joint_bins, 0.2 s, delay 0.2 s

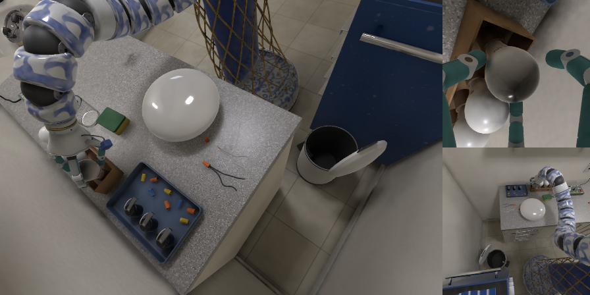R joints 66 11 31 24 51 -32 23, 121 -969 950, 1 -53 -85, 1 -85 53, 73, tips 0 -45 147, 39 22 147, -39 22 146. Torso joints 580. Camera 595 -805 1414, -37 18 -91, 79 58 -21

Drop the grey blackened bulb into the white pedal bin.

129 128 127 128 126 128 128 109 128 129 128 127 127 128 128 127 128 128
